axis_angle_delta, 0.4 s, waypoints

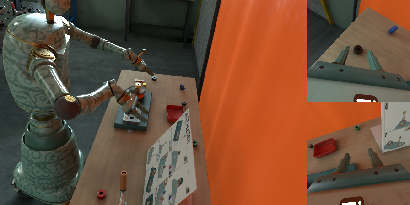R 551 -327 124, 78 -22 -59, -27 -96 0, 56. L 656 275 57, 76 12 -63, 17 -99 1, 56. Base. Camera 384 -1373 886, 16 83 -54, 99 -13 9

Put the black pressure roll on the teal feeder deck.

right position: 0.0 0.0 0.0
left position: 3.0 0.3 -3.9; rotation: -0.25 -0.34 -0.91 0.1
base: 0.0 0.0 0.0
